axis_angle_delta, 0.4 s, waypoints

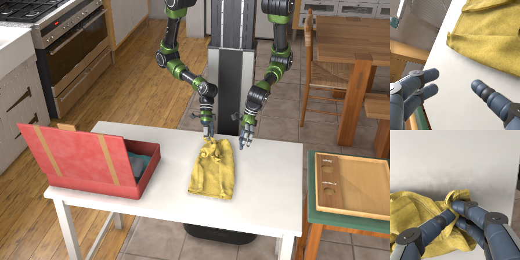R 281 -41 50, 0 11 -99, -100 4 0, 0, tips 0 -7 146, 12 3 147, -12 4 147. L 405 146 121, 83 -2 -56, -53 -37 -76, 43, tips 0 31 146, 12 -29 147, -12 -30 146. Base. Camera 1933 310 1232, -80 -20 -56, -24 97 -1

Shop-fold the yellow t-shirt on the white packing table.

right position: 0.0 0.0 0.0; thumb: 0.0 3.2 -2.2; index: 0.0 -2.5 -1.5; middle: 0.0 -2.6 -1.5
left position: -1.2 -2.8 1.1; rotation: 0.46 -0.25 -0.85 32.2; thumb: 0.0 0.0 0.0; index: 0.0 0.0 0.0; middle: 0.0 0.0 0.0
base: 0.0 0.0 0.0
